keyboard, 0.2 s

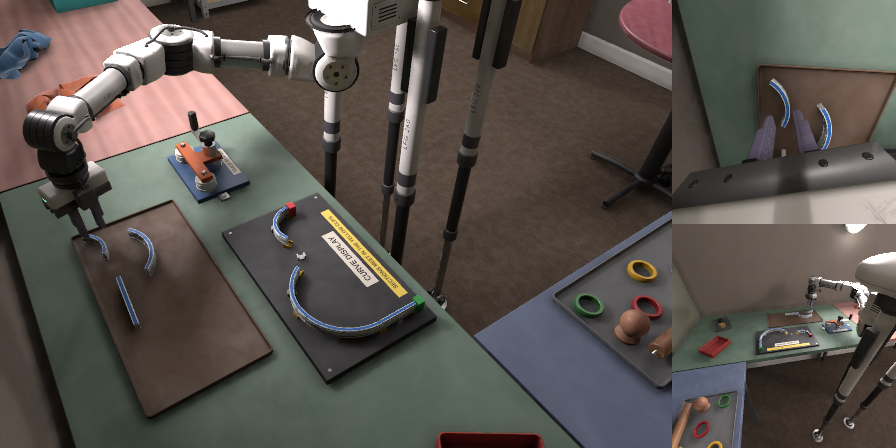R -473 735 746, -1 100 0, 65 0 76, 26. Base. Camera 809, 1 70 72, 100 -1 0

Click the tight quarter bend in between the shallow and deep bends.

> a1 f20 w6
